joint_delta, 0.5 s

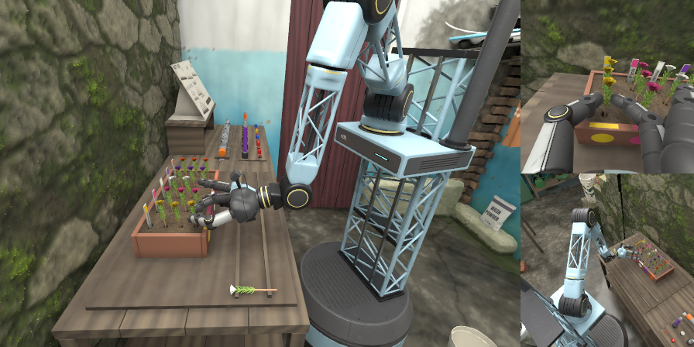R joints -32 52 -7 124 44 -66 88, 764 136 125, 92 -28 -29, -28 -96 5, 10, tips 0 -19 176, 30 117 164, 0 15 178, -30 117 164. Torso joints 549. Camera 812 753 553, -31 -84 -44, -94 33 4

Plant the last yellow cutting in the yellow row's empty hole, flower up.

R500500500500500500500502t500499500i500501499m500501500r500501500
